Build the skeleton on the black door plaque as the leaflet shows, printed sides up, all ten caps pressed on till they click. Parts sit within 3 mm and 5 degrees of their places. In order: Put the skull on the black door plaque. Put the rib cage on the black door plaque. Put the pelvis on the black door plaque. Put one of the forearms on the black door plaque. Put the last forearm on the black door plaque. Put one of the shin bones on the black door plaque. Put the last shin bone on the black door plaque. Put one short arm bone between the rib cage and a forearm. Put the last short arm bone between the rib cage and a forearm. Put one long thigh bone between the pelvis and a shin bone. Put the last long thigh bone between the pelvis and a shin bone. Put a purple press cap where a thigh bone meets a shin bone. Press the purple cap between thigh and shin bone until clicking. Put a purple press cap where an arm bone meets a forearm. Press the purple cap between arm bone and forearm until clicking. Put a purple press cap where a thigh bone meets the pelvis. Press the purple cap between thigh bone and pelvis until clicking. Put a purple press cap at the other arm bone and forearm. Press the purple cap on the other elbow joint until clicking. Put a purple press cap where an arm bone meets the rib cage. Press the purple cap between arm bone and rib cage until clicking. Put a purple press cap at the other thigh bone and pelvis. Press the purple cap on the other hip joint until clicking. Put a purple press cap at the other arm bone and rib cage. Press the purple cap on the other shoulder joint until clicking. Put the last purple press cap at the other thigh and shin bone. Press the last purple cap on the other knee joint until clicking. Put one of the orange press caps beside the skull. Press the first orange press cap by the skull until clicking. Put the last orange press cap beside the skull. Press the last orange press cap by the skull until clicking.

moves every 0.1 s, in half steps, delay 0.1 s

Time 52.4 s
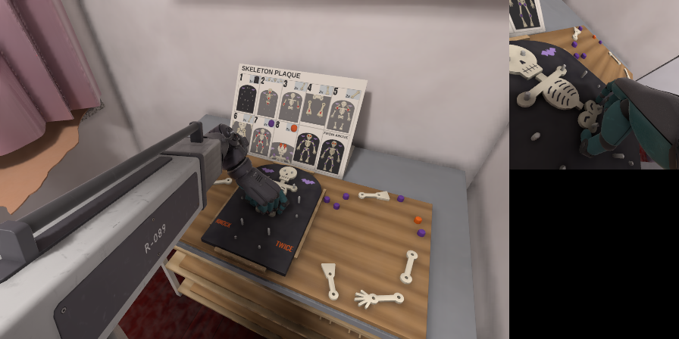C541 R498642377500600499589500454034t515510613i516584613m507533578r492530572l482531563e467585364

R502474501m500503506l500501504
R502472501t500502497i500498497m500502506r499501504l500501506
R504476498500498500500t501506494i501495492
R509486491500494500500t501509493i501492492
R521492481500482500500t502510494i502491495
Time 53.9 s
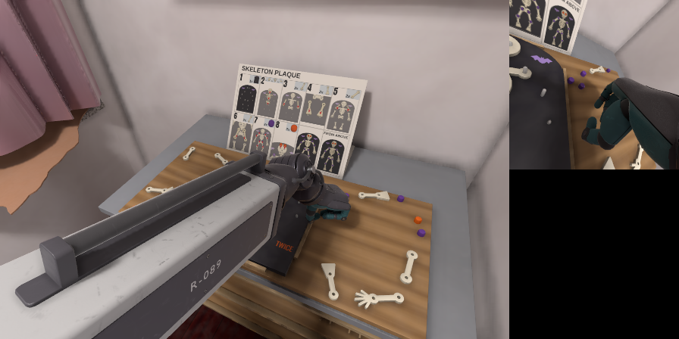C541 R535635361499600498589502546004t517531603i519562604m507536586r491531578l482532570e499577326

R577500413503442500500r500500501
R560500403503440500500i499502501m500500501
R542500390501434498500
R524506387501432498500
R513520393502432501500
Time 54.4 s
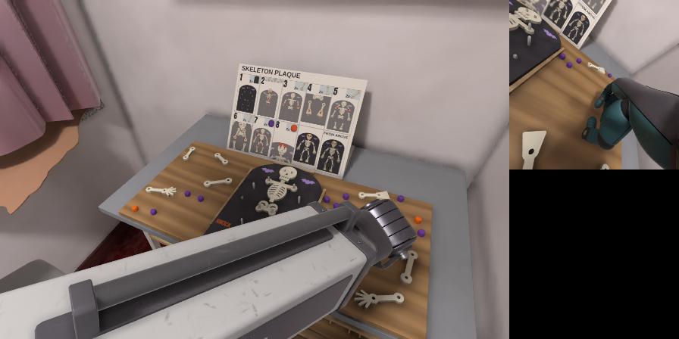C541 R554635334500600500545500589006t518530604i518565605m506536587r491531579l482532570e526578293

R514532412500440503500
R524532439499452502500
R527526463499466502500
R520518482497480500500
R510510493497490500500
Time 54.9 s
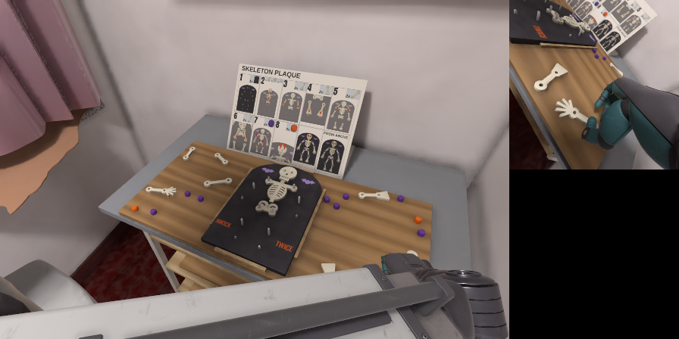C541 R559641317500600501505499600006t518530604i518565605m506536587r491531579l482532570e539583281

R504504498
hold
hold
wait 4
R500502503
hold
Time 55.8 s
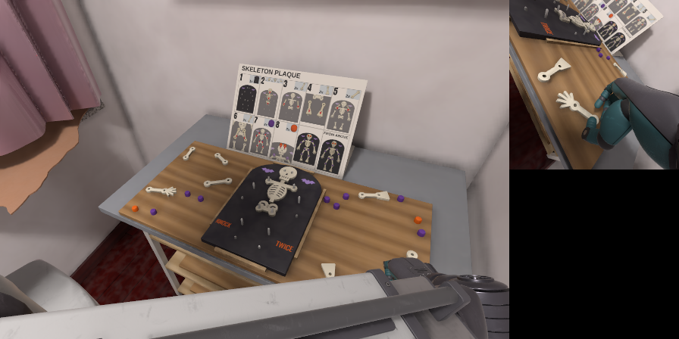C541 R560642315500600500500500600006t518530604i518565605m506536587r491531579l482532570e541584281

hold
hold
R505506503
R508512503
R506516502
R503518502
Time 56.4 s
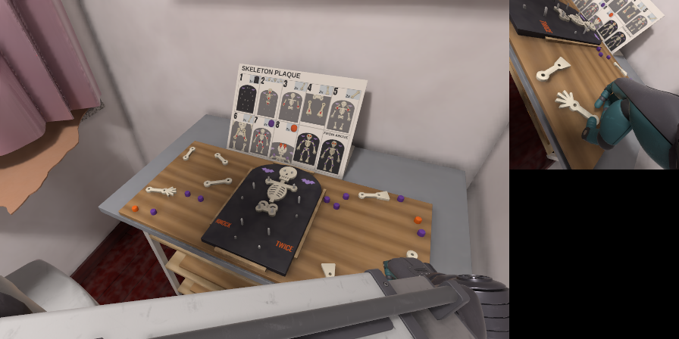C541 R560644316500600500500500600006t518530604i518565605m506536587r491531579l482532570e542585282

R502518501
R502518501t500502500i500498500
R500516500t500505500i501495499
R500512500
Ri501495499
